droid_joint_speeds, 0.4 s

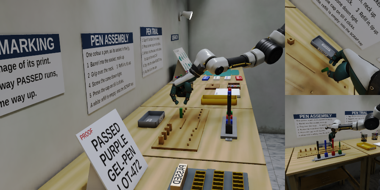R joints 22 30 61 -1 -57 47, 508 -566 87, 3 -4 -100, 63 -78 5, 22, tips 15 28 124, 24 66 125, 6 65 125, -10 40 66, -22 39 59. Torso joints 457. Base. Camera 1478 355 394, -62 -76 -20, -77 64 -5

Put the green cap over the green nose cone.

[0.02, -0.02, -0.09, -0.03, 0.08, 0.01, 0.77, 0.000, 0.000, 0.000, 0.000, 0.000, 0.000, 0.000, 0.000, 0.000, 0.000, 0.000, 0.000, 0.000, 0.000, 0.000, 0.000, 0.000, 0.000, 0.000]
